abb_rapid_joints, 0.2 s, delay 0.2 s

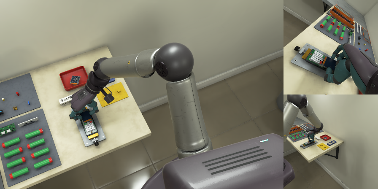R joints 10 41 20 97 -145 -47 83, 501 158 31, -14 3 -99, 19 98 0, 19, tips 17 23 107, 17 69 108, 7 45 64, -10 42 57, -22 42 52. Torso joints 648. Base. Camera -17 304 1089, 39 -31 -87, -58 -81 3
MoveAbsJ [10.4,40.7,20.1,96.9,-144.6,-46.6,83.1], vmax, fine, tool0;
g_MoveTo 18.6;
Set_thumb [17.2,23.1,106.8];
Set_index [17.3,68.7,107.8];
Set_middle [6.7,44.8,63.6];
Set_ring [-10.3,41.9,56.9];
Set_little [-22.0,42.0,51.6];
Set_torso [647.8];
Set_base [0.0,0.0,0.0];

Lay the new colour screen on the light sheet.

MoveAbsJ [9.1,40.6,19.3,98.2,-144.3,-42.7,83.9], vmax, fine, tool0;
g_MoveTo 14.7;
Set_thumb [15.8,24.7,105.8];
Set_index [17.9,64.2,106.8];
Set_middle [6.7,44.9,64.7];
Set_ring [-10.3,42.5,57.4];
Set_little [-21.5,41.5,51.8];
